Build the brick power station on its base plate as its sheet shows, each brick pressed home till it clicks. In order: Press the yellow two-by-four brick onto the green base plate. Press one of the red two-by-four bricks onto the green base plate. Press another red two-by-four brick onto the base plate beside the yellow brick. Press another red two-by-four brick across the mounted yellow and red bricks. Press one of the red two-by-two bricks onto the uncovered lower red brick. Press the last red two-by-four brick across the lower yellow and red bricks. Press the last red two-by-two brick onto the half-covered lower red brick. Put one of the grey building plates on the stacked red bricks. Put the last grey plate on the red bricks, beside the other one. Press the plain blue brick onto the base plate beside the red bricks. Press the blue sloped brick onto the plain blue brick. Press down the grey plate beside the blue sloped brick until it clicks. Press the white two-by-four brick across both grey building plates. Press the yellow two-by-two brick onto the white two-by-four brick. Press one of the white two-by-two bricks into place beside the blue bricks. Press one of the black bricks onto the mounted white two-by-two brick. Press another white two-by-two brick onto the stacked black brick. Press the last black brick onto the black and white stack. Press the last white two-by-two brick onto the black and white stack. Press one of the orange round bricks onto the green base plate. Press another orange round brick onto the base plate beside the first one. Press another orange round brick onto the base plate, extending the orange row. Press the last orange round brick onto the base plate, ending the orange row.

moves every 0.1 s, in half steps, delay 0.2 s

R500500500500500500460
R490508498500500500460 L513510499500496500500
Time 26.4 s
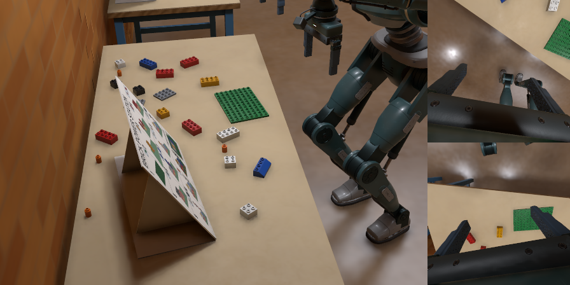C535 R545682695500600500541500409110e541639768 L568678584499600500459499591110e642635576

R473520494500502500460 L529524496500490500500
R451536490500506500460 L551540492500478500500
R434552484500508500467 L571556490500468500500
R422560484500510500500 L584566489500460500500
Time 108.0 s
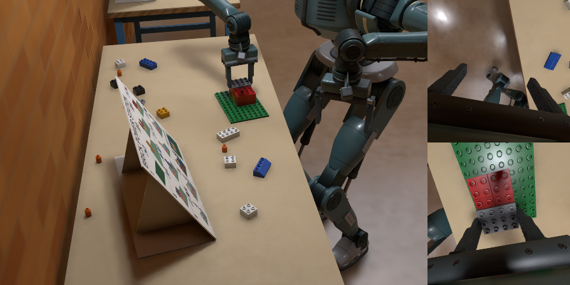C535 R517734660500600500404500473063e478659721 L576698538500600500409500541110e650647544

R504500503500500500508
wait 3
R500498500
R500494500500500500483
hold
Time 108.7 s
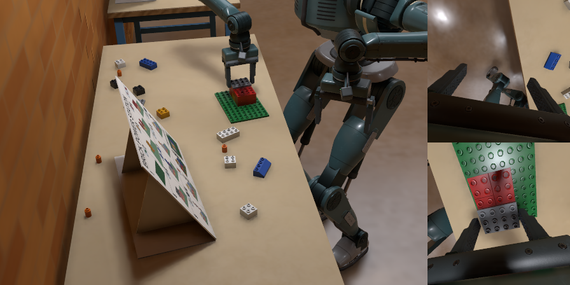C535 R517734660500600500404500473071e478659721 L576698538500600500409500541110e650646544

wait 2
R500498500500500500490
hold
R500496500
R500494498
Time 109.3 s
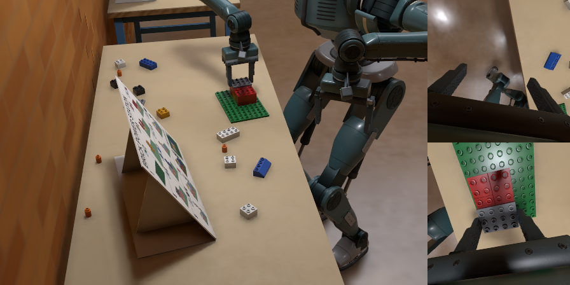C535 R517733661500600501404500473063e478658721 L576698538500600500409500541110e650646544

R498492498
R500494500
hold
R500498500
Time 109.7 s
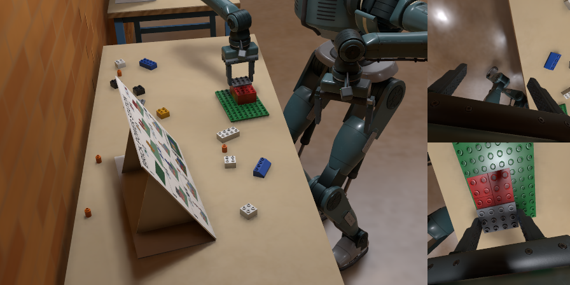C535 R517732660500600501404500473063e478658721 L576698538500600500409500541110e650646544

hold
hold
R500504500498500500500
R500508500
R500514500
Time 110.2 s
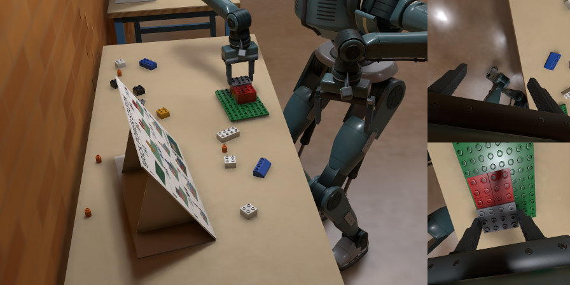C535 R517732660500600500404500473063e478658721 L576698538500600500409500541110e650646544

R500520500
R500522500
R500526500
R500516500
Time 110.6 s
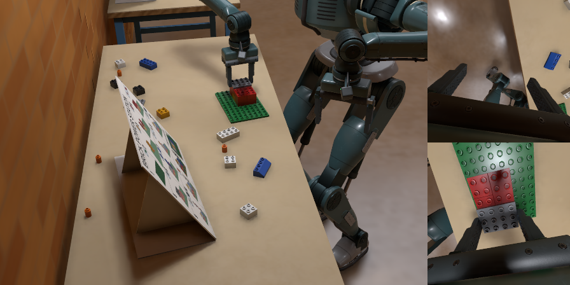C535 R517734660500600500404500473063e478659721 L576698538500600500409500541110e650646544

R500500500
R500498500
hold
hold
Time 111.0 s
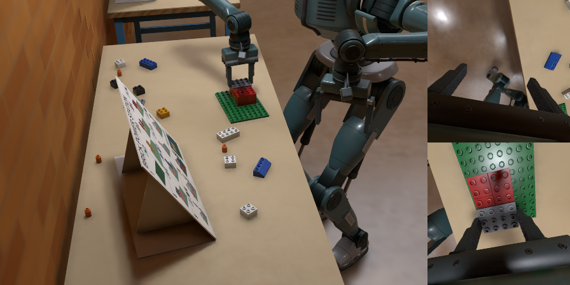C535 R517734660500600500404499473063e478659721 L576698538500600500409500541110e650647544

hold
R500498500500500500510
R500498500500500500508
hold
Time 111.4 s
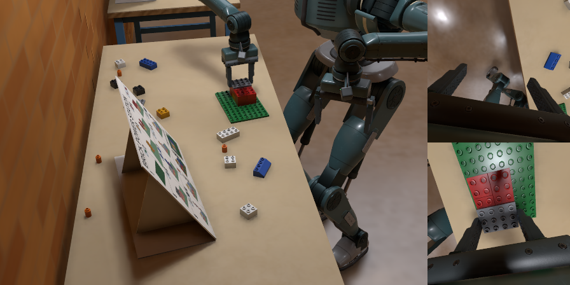C535 R517734660500600500404500473063e478659721 L576698538500600500409500541110e650647544

hold
hold
R502490500
R502480500
R500478500
